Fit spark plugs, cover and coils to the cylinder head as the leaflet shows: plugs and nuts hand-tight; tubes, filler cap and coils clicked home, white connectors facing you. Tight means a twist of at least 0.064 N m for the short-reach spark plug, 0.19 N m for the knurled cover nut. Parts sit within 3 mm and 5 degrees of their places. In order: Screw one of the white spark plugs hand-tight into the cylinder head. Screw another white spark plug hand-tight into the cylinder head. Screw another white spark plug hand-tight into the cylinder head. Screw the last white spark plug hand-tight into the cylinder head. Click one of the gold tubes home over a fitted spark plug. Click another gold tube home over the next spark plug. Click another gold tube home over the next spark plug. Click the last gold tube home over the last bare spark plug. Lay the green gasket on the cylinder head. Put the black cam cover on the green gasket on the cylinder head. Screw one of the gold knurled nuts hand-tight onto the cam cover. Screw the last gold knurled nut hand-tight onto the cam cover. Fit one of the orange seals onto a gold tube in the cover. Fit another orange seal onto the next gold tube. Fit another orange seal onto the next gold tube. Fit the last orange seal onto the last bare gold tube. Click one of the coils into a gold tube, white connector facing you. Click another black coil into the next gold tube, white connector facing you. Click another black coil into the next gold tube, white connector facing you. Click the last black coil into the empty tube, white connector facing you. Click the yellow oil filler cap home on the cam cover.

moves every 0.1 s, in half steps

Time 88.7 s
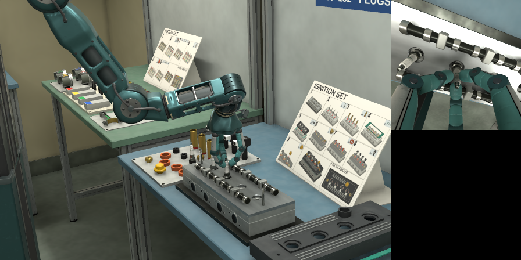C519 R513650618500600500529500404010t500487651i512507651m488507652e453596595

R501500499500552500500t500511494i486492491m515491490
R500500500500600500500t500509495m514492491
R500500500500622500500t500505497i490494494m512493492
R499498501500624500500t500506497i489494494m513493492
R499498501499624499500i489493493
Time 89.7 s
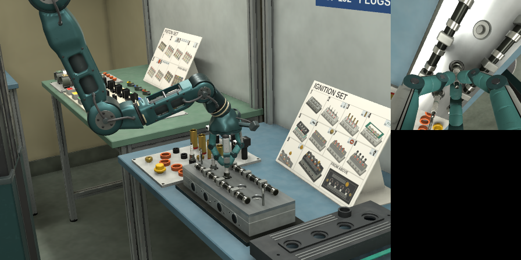C519 R514650618500600500412500452006t500490650i510506650m490506651e434604596

R499498501500494500500t500505498i491495495m510495495
R497498503500482500500t500502499i497498498m503498498
R497498503499442501500t500499500i501500500m499500500
R499498501499402501500
R500500500500378500500
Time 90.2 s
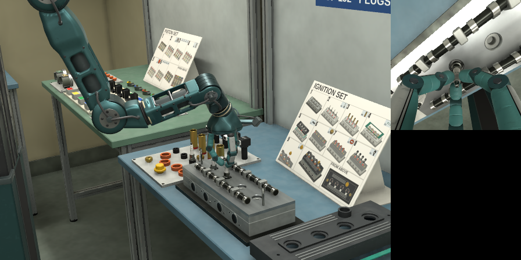C519 R513650618500600499445499416009t500489650i512507651m489506651e438603596

R500500500501374499500
R503500500501374501500i498499499
R503500500501386501500t500495502i502501501m500500501
R501498501501432501500t500498501i499500500m501499500
R500498500500488500500t500503499i494496497m508496496
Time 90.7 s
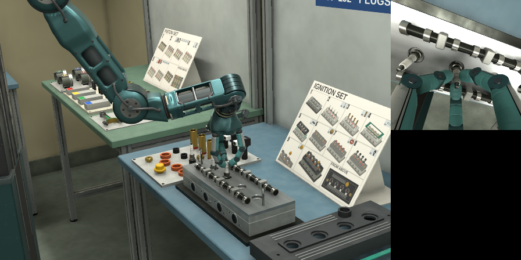C519 R513650618500600500528500404011t500486651i512507651m488507652e453596595

R500500500499552501500t500510496i487493493m514492492
R500500500499598501500t500510495i487493492m515491490
R500500500500620500500m514492491
R497500500500626497500
R497498500499626499500t500506497
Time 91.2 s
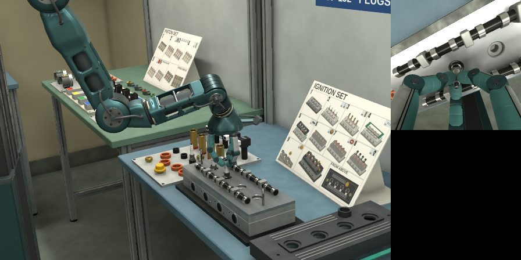C519 R514650618499600500442499419005t500490650i510506650m490506651e441602595

R499498501500616497500t500505497i491495495m510494494
R499498501500570497500t500502499i497498498m503498498
R497498503500514497500t500499500i501500500m499500500
R497498503500450500500
R499500501500402500500
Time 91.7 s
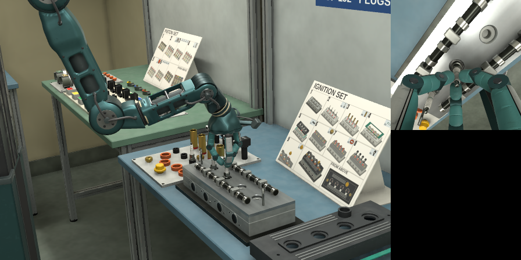C519 R513650618499600500429499430009t500489650i512507651m489506651e436603596

R500500500500380500500t500501499i498499499
R501500499500376500500
R503500500500376500500t500502500i497498499
R501498501501384501500t500495503i503502502m500500502
R501498501501430501500t500497502i501500501m501499500
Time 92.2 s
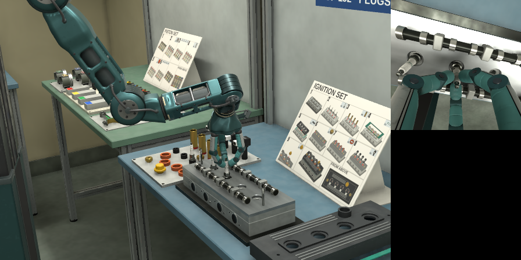C519 R513650618500600500526500403012t500487652i513507652m488507652e451597595

R500498500501486501500t500503499i494497497m508496496
R500500500500552500500t500510495i487492492m514492491
R500500500499598499500t500510495i487492492m515492491
R500500500500620500500t500506496m514492491
R500498500500624500500
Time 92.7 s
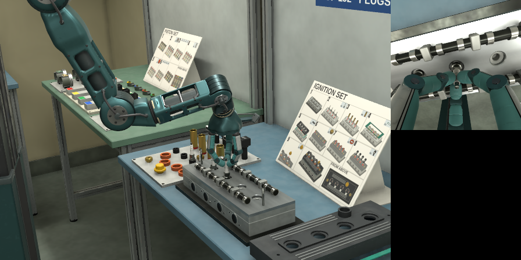C519 R514650618499600500462500408006t500490650i510506650m490506651e444600595

R497498500499626499500
R499498501500616497500t500504498i491495495m510494494
R499498501500570497500t500502499i497498498m503498498
R499498501500514497500t500499500i501500500m499500500
R497498503499450499500
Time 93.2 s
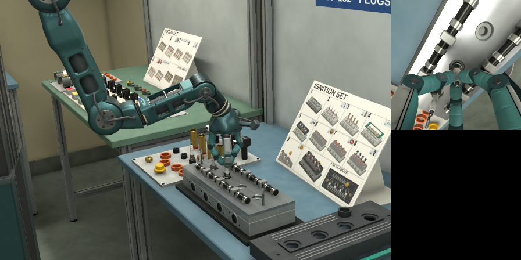C519 R514650618500600500417500444009t500489650i512507651m489506651e435603596

R497500500499402501500
R500500500500380500500t500501500i498499499
R503500500501376501500
R503500500501376501500
R503498500501384501500t500496502i503502501m498501501
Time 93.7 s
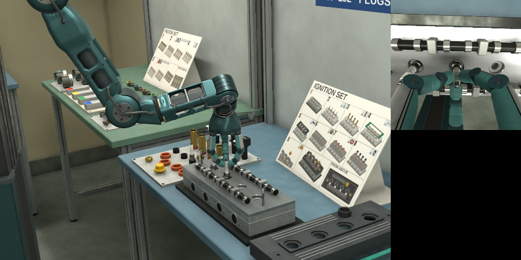C519 R513650618500600500509500400009t500489650i512507651m488507651e448599595

R500498500501430501500t500500501i498499499m504498498
R500498500500488500500t500505498i491495496m510494495
R500500500500552500500t500510495i486492492m515491491
R500500500500598500500i488493493
R500500500500620500500t500506497i491495495m512493493
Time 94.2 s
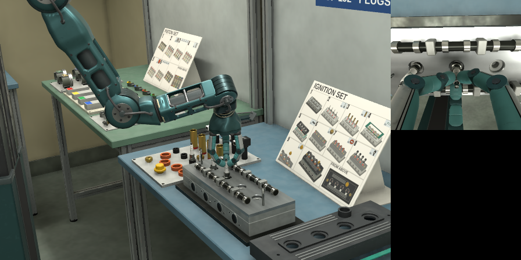C519 R513650618499600500483500402006t500490650i510506650m490506651e447599595

R499500501499624499500t500507496i489494494m513492492
R499500501499624499500
R499498501500616497500i489494493
R499498501500576497500
hold
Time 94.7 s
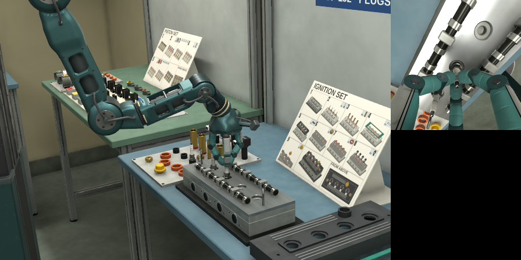C519 R514650618500600500413500451006t500490650i510506650m490506651e435604596

R499498501500506500500i488493493
hold
hold
R499498501499494499500t500505497i491495495m510494494
R499498501499482499500t500502499i497498498m503498498
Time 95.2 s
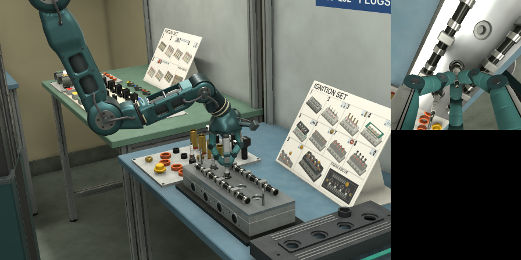C519 R514650618500600500414500449006t500490650i510506650m490506651e434604596

R499498501499442501500t500499500i501500500m499500500
R499500501499402501500
R499500501500380500500
R500500500501376501500
R501500499501374501500i498499499
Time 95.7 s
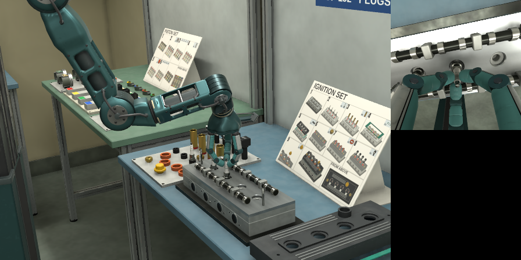C519 R513650618500600499487499401009t500489650i512507651m489506651e444600595

R503500500501384501500t500495502i503502501m500500501
R501498501501430501500t500498501i500500501m501499500
R501498501500488500500t500504498i493496497m508496496
R500500500500552500500t500511495i486492492m514492491
R499500499500598500500t500510495i487493492m515491491
